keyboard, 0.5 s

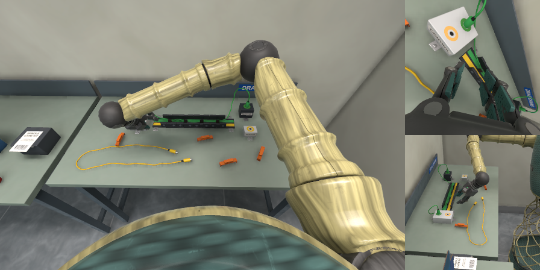R -247 549 554, 18 74 64, 75 -53 40, 44. Base. Head -8 50. Camera 663, 0 76 65, 100 0 0

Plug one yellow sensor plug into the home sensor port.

> d43 f3 s45 k26 q15 l5
